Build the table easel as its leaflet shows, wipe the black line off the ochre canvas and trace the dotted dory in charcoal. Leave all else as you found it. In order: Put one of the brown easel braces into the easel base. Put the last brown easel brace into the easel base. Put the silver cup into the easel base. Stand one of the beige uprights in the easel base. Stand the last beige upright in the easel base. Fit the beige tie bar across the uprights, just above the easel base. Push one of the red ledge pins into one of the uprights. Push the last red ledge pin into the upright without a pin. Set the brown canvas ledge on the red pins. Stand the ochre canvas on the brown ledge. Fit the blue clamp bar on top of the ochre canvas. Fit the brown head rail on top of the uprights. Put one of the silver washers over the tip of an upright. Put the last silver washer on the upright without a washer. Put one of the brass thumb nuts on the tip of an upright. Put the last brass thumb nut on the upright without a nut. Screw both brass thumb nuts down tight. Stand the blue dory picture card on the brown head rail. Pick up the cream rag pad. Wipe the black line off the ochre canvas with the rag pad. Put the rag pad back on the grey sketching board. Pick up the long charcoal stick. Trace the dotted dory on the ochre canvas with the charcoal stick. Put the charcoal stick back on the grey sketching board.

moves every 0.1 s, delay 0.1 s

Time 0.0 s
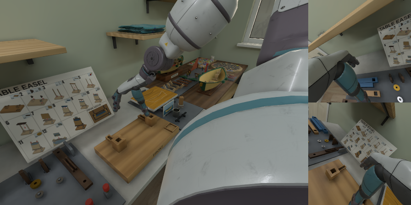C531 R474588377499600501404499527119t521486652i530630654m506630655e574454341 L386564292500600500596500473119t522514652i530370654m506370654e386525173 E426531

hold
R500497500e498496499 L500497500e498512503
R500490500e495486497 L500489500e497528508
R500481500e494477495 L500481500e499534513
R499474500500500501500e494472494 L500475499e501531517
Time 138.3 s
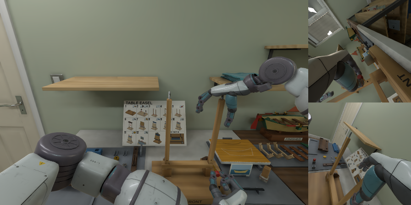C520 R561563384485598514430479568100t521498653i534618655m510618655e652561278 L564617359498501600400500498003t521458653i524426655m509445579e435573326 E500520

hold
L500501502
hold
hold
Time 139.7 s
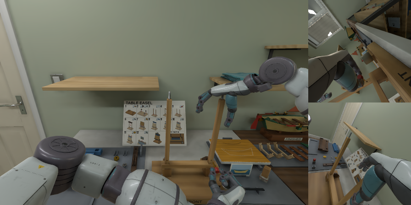C520 R561563384485598514430479568100t521498653i534618655m510618655e652561278 L565617362498500600400500498003t521458653i524426655m509445579e435573326 E500520

L501502504
L501503506499499500500
L502503508499498500500
L502503507499497500500
L501502508499498500500
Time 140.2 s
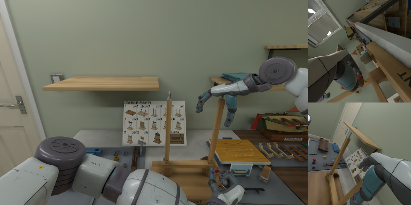C520 R561563384485598514430479568100t521498653i534618655m510618655e652561278 L565618364497501600400500497003t521458653i524426655m509445579e436574326 E500520

L501501508
L501500508
L501501507
hold
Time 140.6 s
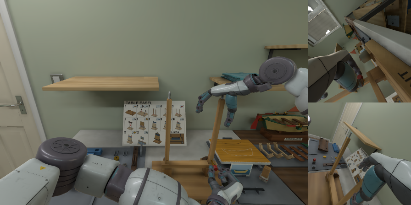C520 R561563384485598514430479568100t521498653i534618655m510618655e652561278 L565618367495502600400500495003t521458653i524426655m509445579e436574326 E500520

hold
hold
L500501505t503474491i505527489e500496501
L500501508t504469487i506532485e500495501
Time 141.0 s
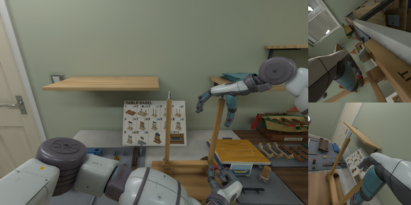C520 R561563384485598514430479568100t521498653i534618655m510618655e652561278 L565618367495502600400500495003t521458653i524426655m509445579e436574326 E500520

L500501510t504467487i506534485
L500501510t505468487i505534484
L500501510
L500501510
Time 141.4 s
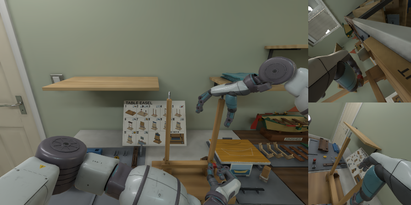C520 R561563384485598514430479568100t521498653i534618655m510618655e652561278 L565618370495501600400500495002t520457652i525426655m509445579e436573327 E500520

L500501510
L500501510
L500501511
L500502511
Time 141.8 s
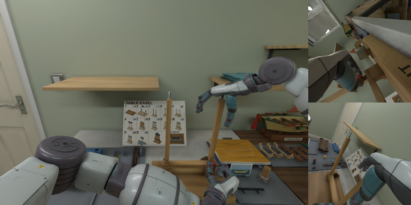C520 R561563384485598514430479568100t521498653i534618655m510618655e652561278 L565618372496502600400500496002t520458652i525426655m509445579e436573327 E500520

L500502511
hold
hold
L500501506500500500500e501496501
L501501502t504475491i504526489
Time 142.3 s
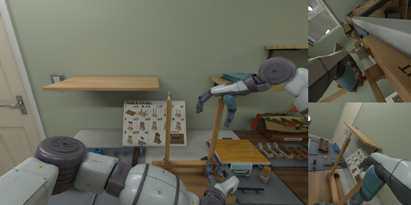C520 R561563384484598513430479568100t521498653i534618655m510618655e652561279 L565618373496502600400500496002t520458652i525426655m509445579e436573327 E500520

L501501501t501491497i501509497
Lt500501500i499500500
Li495499500
Lt501501500i498499500
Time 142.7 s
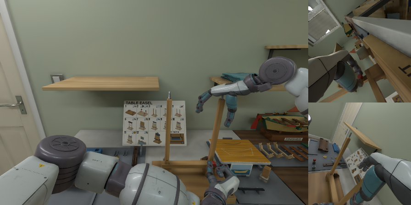C520 R561563384485598514430479568100t521498653i534618655m510618655e652561278 L565617372496502600400500496004t519459652i526425655m509445579e436572327 E500520

Lt501500500
Lt501502500i499497500
Lt502506500i499493499m500501504
Lt502508500i498491499m500501508
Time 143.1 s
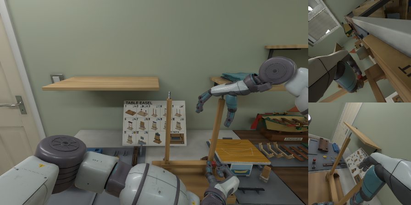C520 R561563384485598514430479568100t521498653i534618655m510618655e652561278 L565617372496501600400500496009t520462653i524422655m509445579e436572327 E500520

Lt502506500i499494499m500502509
Lt501502500i499498500m500500508
Lm500500503
Lm500500503
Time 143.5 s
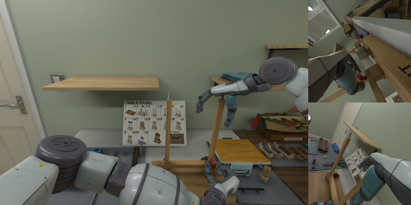C520 R561563384485598514430479568100t521498653i534618655m510618655e652561278 L565617372496501600400500496016t521467653i523416655m509446589e436572327 E500520

Lm500500503
hold
hold
R500504500501500501500 L501501489m500499501
R499495500501500500500 L500501478499500499500e500504499
